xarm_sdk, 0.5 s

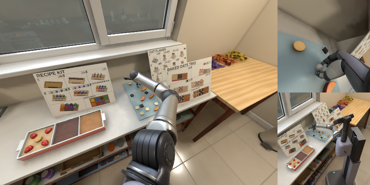R 323 -662 21, 0 0 -100, -4 -100 0, 11, tips 13 23 105, 13 55 105, 6 37 62, -8 34 55. Base. Head -67 45. Camera 81 -78 573, 27 -65 -71, -92 -38 0
arm.set_servo_cartesian([322.7, -662.0, 21.2, 179.9, 0.2, -2.6])
arm.set_gripper_position(116)
arm.move_thumb(12.9, 22.6, 104.7)
arm.move_index(12.8, 55.4, 105.3)
arm.move_middle(5.7, 36.8, 62.1)
arm.move_ring(-8.2, 33.8, 55.0)
base.move(0.0, 0.0, 0.0)
head.move(-67.4, 45.2)

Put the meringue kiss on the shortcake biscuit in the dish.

arm.set_servo_cartesian([331.3, -624.3, 76.9, 180.1, 0.0, 4.8])
arm.set_gripper_position(0)
arm.move_thumb(12.9, 29.8, 102.9)
arm.move_index(13.4, 49.2, 103.6)
arm.move_middle(5.7, 36.9, 57.5)
arm.move_ring(-8.2, 33.8, 50.5)
base.move(0.2, 0.1, 0.0)
